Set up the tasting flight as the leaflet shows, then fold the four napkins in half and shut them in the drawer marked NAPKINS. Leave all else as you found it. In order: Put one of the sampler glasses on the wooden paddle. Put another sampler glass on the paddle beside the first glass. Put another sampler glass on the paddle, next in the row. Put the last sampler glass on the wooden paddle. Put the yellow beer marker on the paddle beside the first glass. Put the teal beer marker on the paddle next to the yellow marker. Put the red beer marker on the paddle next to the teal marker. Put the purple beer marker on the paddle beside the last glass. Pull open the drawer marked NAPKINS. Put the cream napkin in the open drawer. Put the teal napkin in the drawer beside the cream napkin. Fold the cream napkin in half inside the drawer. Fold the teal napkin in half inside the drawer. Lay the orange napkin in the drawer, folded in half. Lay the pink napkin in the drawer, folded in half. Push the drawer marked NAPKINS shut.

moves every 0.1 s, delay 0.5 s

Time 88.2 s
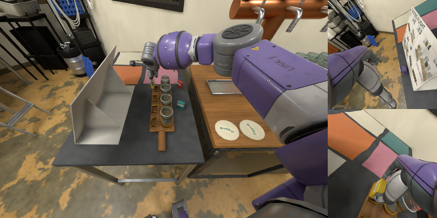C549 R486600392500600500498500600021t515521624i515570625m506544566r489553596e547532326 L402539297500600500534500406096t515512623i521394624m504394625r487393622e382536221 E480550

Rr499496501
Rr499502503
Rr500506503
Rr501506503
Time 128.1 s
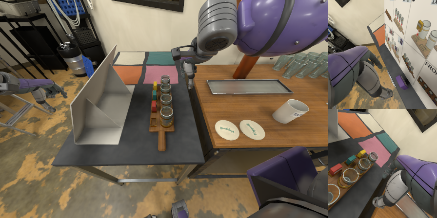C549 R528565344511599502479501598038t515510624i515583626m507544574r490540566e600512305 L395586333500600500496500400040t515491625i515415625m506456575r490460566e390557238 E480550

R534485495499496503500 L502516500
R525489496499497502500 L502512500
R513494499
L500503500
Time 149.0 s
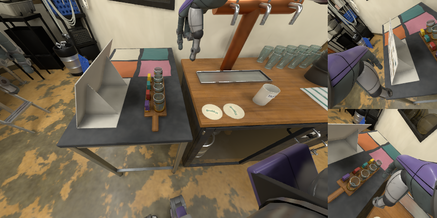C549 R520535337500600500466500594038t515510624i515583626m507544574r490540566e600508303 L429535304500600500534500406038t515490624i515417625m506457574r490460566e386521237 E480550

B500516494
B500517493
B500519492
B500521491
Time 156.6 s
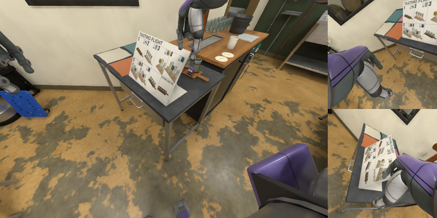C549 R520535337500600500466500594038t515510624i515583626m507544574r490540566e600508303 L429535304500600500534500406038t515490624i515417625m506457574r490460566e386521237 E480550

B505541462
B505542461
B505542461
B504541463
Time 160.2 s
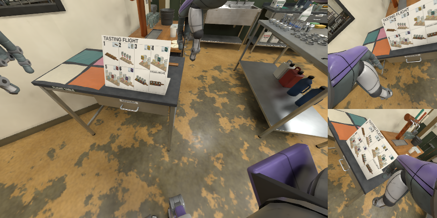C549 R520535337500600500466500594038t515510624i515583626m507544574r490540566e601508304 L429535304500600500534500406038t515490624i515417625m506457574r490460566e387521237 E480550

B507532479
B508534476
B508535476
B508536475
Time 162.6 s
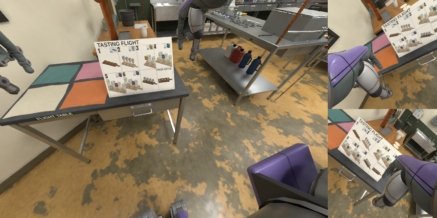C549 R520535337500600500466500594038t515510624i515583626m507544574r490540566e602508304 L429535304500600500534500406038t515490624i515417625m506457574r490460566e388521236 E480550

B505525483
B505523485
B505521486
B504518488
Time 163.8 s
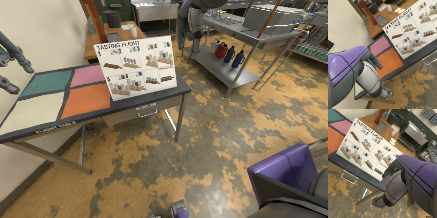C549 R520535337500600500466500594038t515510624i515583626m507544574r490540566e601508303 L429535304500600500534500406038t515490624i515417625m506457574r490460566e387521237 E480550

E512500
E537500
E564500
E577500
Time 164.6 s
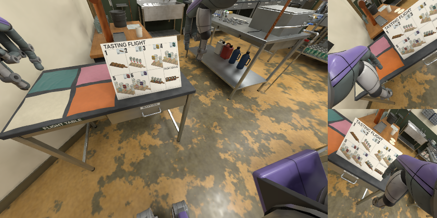C549 R527535336500600500473500596038t515510624i515583626m507544574r490540566e605508296 L435535309500600500527500404038t515490624i515417625m506457574r490460566e387521246 E484550

hold
hold
hold
hold
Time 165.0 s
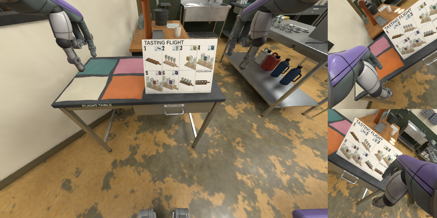C549 R552535326500600500498500600038t515510624i515583626m507544574r490540566e617508267 L456535324500600500501500400038t515490624i515417625m506457574r490460566e393521276 E499550

Rt500499500i500501500m500500501
Rt500495501i501506501m499500510r500499504
Rt500487501i503514501m498508530r500499521
Rt500482500i505516500m498535547r498522548
Rt501483498i505515498m498555540r496557551
Rm499549521r497560533
Rm500527504r500542508
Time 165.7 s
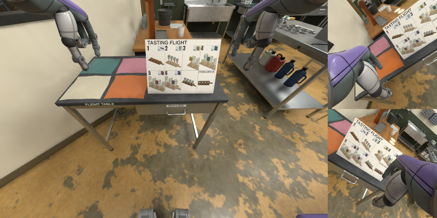C549 R553535326500600500500500600040t515509624i515585626m506543576r490540567e618508266 L457535325500600500500500400038t515490624i515417625m506457574r490460566e394521277 E500550

Ri501503499m500514499r501520498
Rr501510498
R498504500501500500500t500504501i500496500m500495499r500496499
R495514501503500500500t500510502i500489501m500489500r500489500
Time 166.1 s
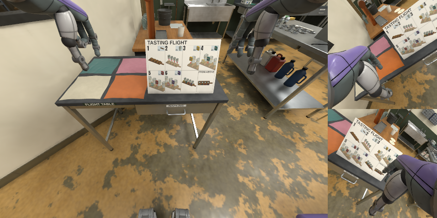C549 R553535326500600500500500600088t515491624i520602625m504584625r487574621e618508266 L457535325500600500500500400038t515490624i515417625m506457574r490460566e394521277 E500550

R490527503506500500500t500513501i500489500m500488500r500488500
R485539504509500500500t500513500i500493499m500488500r500488500
R482547505511499500500t499510500i500493499m500488500r500488500
R481550505512499500500t499510500i500489500m500488500r500488500e498518513
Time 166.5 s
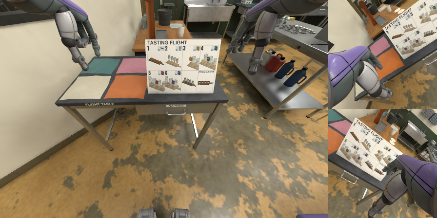C549 R553535326500600500500500600096t515488623i521604625m504605625r488605622e618508266 L457535325500600500500500400038t515490624i515417625m506457574r490460566e394521277 E500550

R481548504512499501500t500512500i500488500m500490500r500490500e494517516
R481550504512499501500i500490500m500495500r500495500e492520521
R481549505512499500500t500502500i500495500m500496500r500496500
R482548505512499500500t500503500i500497500
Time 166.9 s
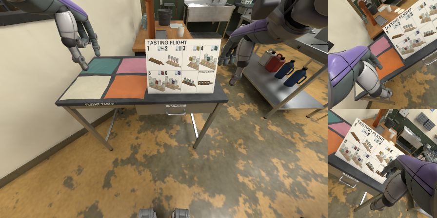C549 R547551328500599512499488599070t515504625i521591625m504587625r488587622e618513269 L457535325500600500500500400038t515490624i515417625m506457574r490460566e394521277 E500550

R481548505513499501500t500501500r500499500
R481549505513499501500t500509499i500495499m500497499e479537524
R482549505512499500500t500501500i500499500m501500500e475538522
R483547506512499500500i500501500m500501500e475539518
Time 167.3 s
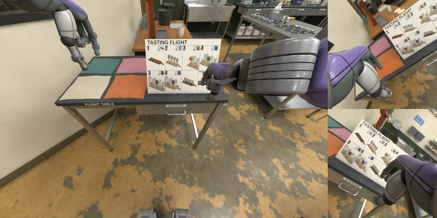C549 R541568330500596527498473596048t515515625i521578626m504578625r488578622e616518274 L457535325500600500500500400038t515490624i515417625m506457574r490460566e394521277 E500550

R485546508512500500500e476539515
R489540512511500500500t500499500e479533510
R492537515509499500500e482527506
R495535517508499501500e484524504
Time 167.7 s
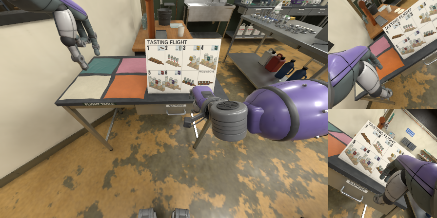C549 R532591333499589545497455589040t515520624i521574625m504575625r488577622e606537288 L457535325500600500500500400038t515490624i515417625m506457574r490460566e394521277 E500550

R496533518508500501500
R496533518508500500500
R496532517508500500500
R496533517508500500500e479522501
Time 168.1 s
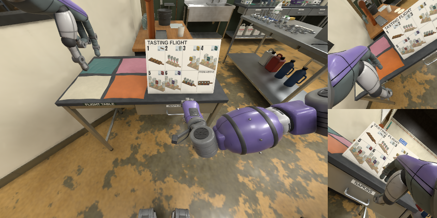C549 R527606337499583556497443582044t515517625i521576625m504576625r488577622e598548292 L457535325500600500500500400038t515490624i515417625m506457574r490460566e394521277 E500550

R497533518508500501500e477522501
R496532518508500501500e476523499
R497531516507500500500e478524497
R497522512505500500500e481518497
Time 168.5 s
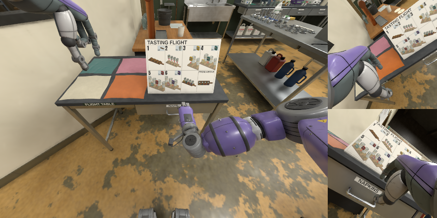C549 R525620345498575566497434575044t515517625i521576625m504576625r488577622e591559293 L457535325500600500500500400038t515490624i515417625m506457574r490460566e394521277 E500550

R498515508503500500500
R499506504
hold
R501500500
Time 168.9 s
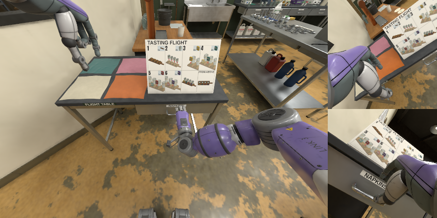C549 R523635353497567575498425566044t515517625i521576625m504576625r488577622e580571293 L457535325500600500500500400038t515490624i515417625m506457574r490460566e394521277 E500550

hold
hold
R500502502
R500504505e499506497
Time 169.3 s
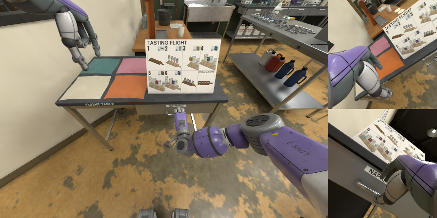C549 R523639356497564576498423564044t515517625i521576625m504576625r488577622e576574292 L457535325500600500500500400038t515490624i515417625m506457574r490460566e394521277 E500550

R499507508e497509495
R500509509e495509495
R499510510
R500510510
R500509510
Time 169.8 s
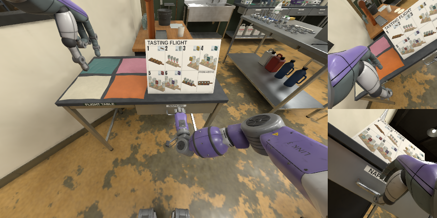C549 R523639356497564576498424564044t515517625i521576625m504576625r488577622e576574292 L457535325500600500500500400038t515490624i515417625m506457574r490460566e394521277 E500550

R500509510
R499507509
R499506506
R500503503
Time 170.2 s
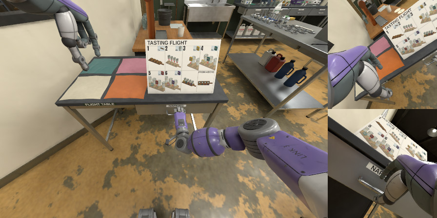C549 R523643360497564576498424564044t515517625i521576625m504576625r488577622e574578290 L457535325500600500500500400038t515490624i515417625m506457574r490460566e394521277 E500550

hold
hold
Rt500506500i500495500m500495500r500495500
hold
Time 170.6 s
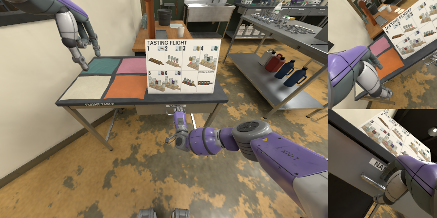C549 R523647364497564576498424564044t515517625i521576625m504576625r488577622e570580290 L457535325500600500500500400038t515490624i515417625m506457574r490460566e394521277 E500550

Ri500495500m500495500r500495500
Rt500505500i500495500m500495500r500495500
Rt500504500i500495500m500495500r500495500
Rt500504500i500495500m500495500r500495500
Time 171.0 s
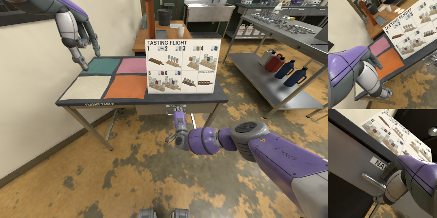C549 R523647364497565576498424565043t515518625i521576625m504576625r488576622e570580290 L457535325500600500500500400038t515490624i515417625m506457574r490460566e394521277 E500550

Rt500505500i500495500m500495500r500495500
Rt500505500i500495500m500495500r500495500
Rt500505500i500495500m500495500r500495500
Rt500505500i500495500m500495500r500495500
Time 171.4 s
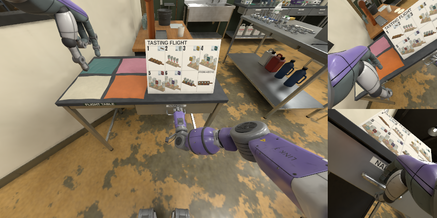C549 R523647364497565576498424564031t515524625i521570625m504569625r488570622e570580290 L457535325500600500500500400038t515490624i515417625m506457574r490460566e394521277 E500550

Rt500505500i500495500m500495500r500495500
Rt500505500i500495500m500495500r500495500
Rt500505500i500495500m500495500r500495500
Rt500500499i500494500m500495500r500495500
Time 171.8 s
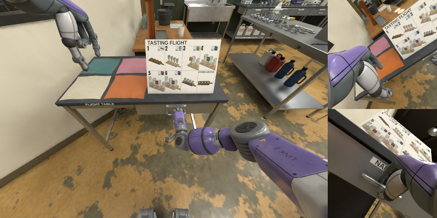C549 R523647364497565576498424564017t515530625i521563625m504562625r488563622e570580290 L457535325500600500500500400038t515490624i515417625m506457574r490460566e394521277 E500550

Rt500508498i500496499m500498499r500498499
Rt502522491i499489495m501495497r500496498
Rt504535483i499483491m501492495r501494498
Rt505538481i499480490m501490495r501494498
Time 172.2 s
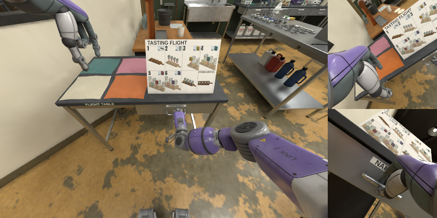C549 R523647364497565576498424564009t515534625i521558626m504558625r488558622e570580290 L457535325500600500500500400038t515490624i515417625m506457574r490460566e394521277 E500550

Rt504536482m500490495
Rt504534482r501492497
hold
hold
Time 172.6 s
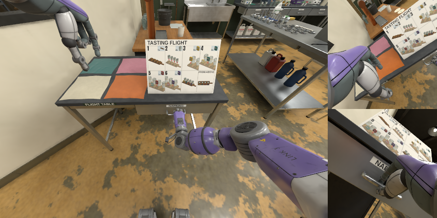C549 R523648365497565576497424565004t515537624i521555625m504556625r487557622e570580289 L457535325500600500500500400038t515490624i515417625m506457574r490460566e394521277 E500550

R501497495
R501496489
R501496482
R501496477
R501496475e509500497
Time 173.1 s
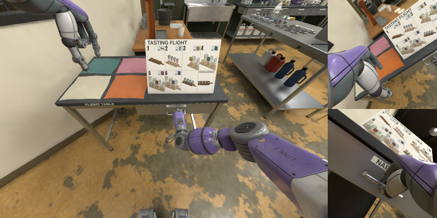C549 R523648364497565576497424565000t515539623i518554625m504555625r488556622e569581289 L457535325500600500500500400038t515490624i515417625m506457574r490460566e394521277 E500550

R501496475e508500498
R501496475t504532483r501492496e509501497
R501496474e509502495
R501496473e508502494
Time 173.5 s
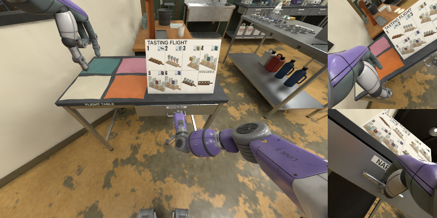C549 R523648361497565576497424565000t515540623i518554625m504554625r488556622e571581288 L457535325500600500500500400038t515490624i515417625m506457574r490460566e394521277 E500550

R501496474e507503494
R501496475e507503494
R501496475e507504494
R501496474e509506490
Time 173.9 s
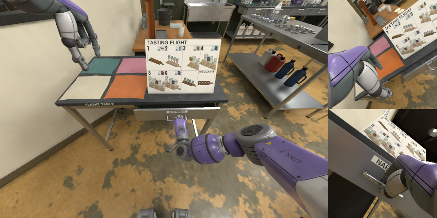C549 R523648351497565576497424565000t515540623i518554625m504554625r488556622e575581287 L457535325500600500500500400038t515490624i515417625m506457574r490460566e394521277 E500550

R501496474e510509486
R501496474
R501496474e509508485
R501496474e510509483
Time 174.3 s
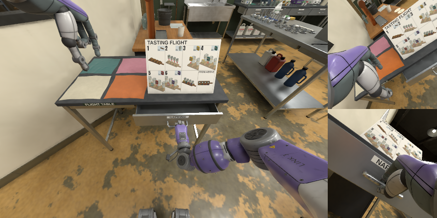C549 R523648340497565576497424565000t515539623i518554624m504554624r488556622e578583284 L457535325500600500500500400038t515490624i515417625m506457574r490460566e394521277 E500550

R501496474
R501496473e508508484
R501496474e508509482
R501496478
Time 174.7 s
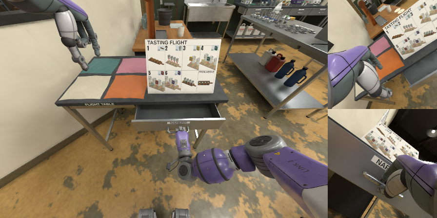C549 R524648331497565576497424565000t515539623i518554624m504554624r488556622e581585280 L457535325500600500500500400038t515490624i515417625m506457574r490460566e394521277 E500550

R501496484
hold
R501496496
hold
